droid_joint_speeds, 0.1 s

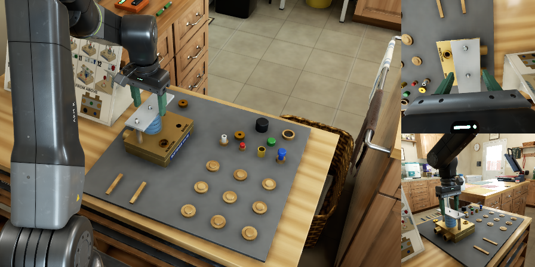R joints -21 41 86 0 53 23, 551 123 964, 0 0 -100, 2 100 0, 68. Torso joints 508. Base. Camera -120 -365 1677, 63 32 -71, 44 -90 -1

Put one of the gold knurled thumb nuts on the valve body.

[0.01, -0.03, -0.11, -0.01, 0.15, 0.08, 0.38, 0.000, 0.000, 0.000, 0.00]
